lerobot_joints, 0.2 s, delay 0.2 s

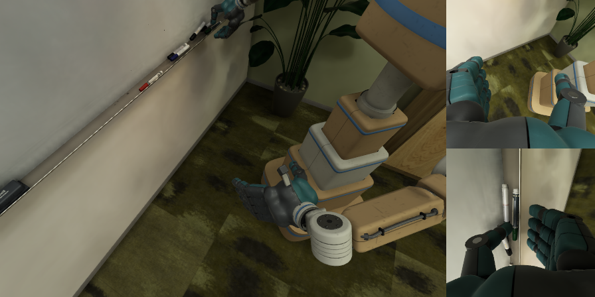R joints -13 56 86 20 -47 -122, 412 -732 880, 45 -50 -74, -52 53 -67, 34, tips 0 -32 180, 43 28 184, 14 28 184, -14 28 184, -43 28 184. L joints 17 22 71 74 -89 13, 497 177 874, 3 -79 -62, -97 -18 19, 155, tips 0 92 181, 43 -89 184, 14 -89 184, -14 -89 184, -43 -89 184. Torso joints 635. Camera 718 432 1478, -16 -55 -82, -96 27 1
{"right_j1.pos": -13.2, "right_j2.pos": 55.7, "right_j3.pos": 86.3, "right_j4.pos": 20.1, "right_j5.pos": -47.0, "right_j6.pos": -122.4, "right_grip.pos": 22, "right_thumb_x.pos": 0.0, "right_thumb_y.pos": -31.8, "right_thumb_z.pos": 180.2, "right_index_x.pos": 42.7, "right_index_y.pos": 27.8, "right_index_z.pos": 183.6, "right_middle_x.pos": 14.2, "right_middle_y.pos": 27.8, "right_middle_z.pos": 183.6, "right_ring_x.pos": -14.2, "right_ring_y.pos": 27.8, "right_ring_z.pos": 183.6, "right_little_x.pos": -42.7, "right_little_y.pos": 27.8, "right_little_z.pos": 183.6, "left_j1.pos": 17.3, "left_j2.pos": 21.8, "left_j3.pos": 71.1, "left_j4.pos": 73.7, "left_j5.pos": -89.2, "left_j6.pos": 12.8, "left_grip.pos": 99, "left_thumb_x.pos": 0.0, "left_thumb_y.pos": 92.0, "left_thumb_z.pos": 180.6, "left_index_x.pos": 42.7, "left_index_y.pos": -89.0, "left_index_z.pos": 183.9, "left_middle_x.pos": 14.2, "left_middle_y.pos": -89.0, "left_middle_z.pos": 183.9, "left_ring_x.pos": -14.2, "left_ring_y.pos": -89.0, "left_ring_z.pos": 183.9, "left_little_x.pos": -42.7, "left_little_y.pos": -89.0, "left_little_z.pos": 183.9, "t1.pos": 635.2}

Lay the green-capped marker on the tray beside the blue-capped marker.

{"right_j1.pos": -12.0, "right_j2.pos": 55.6, "right_j3.pos": 84.6, "right_j4.pos": 21.9, "right_j5.pos": -47.0, "right_j6.pos": -124.4, "right_grip.pos": 21, "right_thumb_x.pos": 0.0, "right_thumb_y.pos": -31.2, "right_thumb_z.pos": 180.1, "right_index_x.pos": 42.7, "right_index_y.pos": 27.8, "right_index_z.pos": 183.7, "right_middle_x.pos": 14.2, "right_middle_y.pos": 27.8, "right_middle_z.pos": 183.7, "right_ring_x.pos": -14.2, "right_ring_y.pos": 27.8, "right_ring_z.pos": 183.7, "right_little_x.pos": -42.7, "right_little_y.pos": 27.8, "right_little_z.pos": 183.7, "left_j1.pos": 17.3, "left_j2.pos": 21.8, "left_j3.pos": 71.1, "left_j4.pos": 73.7, "left_j5.pos": -89.2, "left_j6.pos": 12.8, "left_grip.pos": 99, "left_thumb_x.pos": 0.0, "left_thumb_y.pos": 91.9, "left_thumb_z.pos": 181.0, "left_index_x.pos": 42.7, "left_index_y.pos": -89.6, "left_index_z.pos": 183.9, "left_middle_x.pos": 14.2, "left_middle_y.pos": -88.3, "left_middle_z.pos": 183.9, "left_ring_x.pos": -14.2, "left_ring_y.pos": -88.3, "left_ring_z.pos": 183.9, "left_little_x.pos": -42.7, "left_little_y.pos": -88.3, "left_little_z.pos": 183.9, "t1.pos": 635.1}
